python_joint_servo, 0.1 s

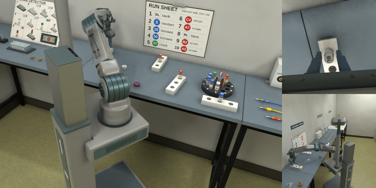R joints -81 62 -40 51 33 69 22, 367 640 911, 12 7 -99, 49 -87 0, 35. Torso joints 485. Base. Camera -390 -806 1651, 49 66 -57, 82 -56 5
arm.servo_j([-1.421, 1.087, -0.694, 0.895, 0.572, 1.198, 0.384])
arm.gripper.move(0.035)
torso.move(0.485)
base.move(0.000, 0.000, 0.000)

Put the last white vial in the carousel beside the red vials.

arm.servo_j([-1.421, 1.087, -0.694, 0.892, 0.572, 1.201, 0.385])
arm.gripper.move(0.000)
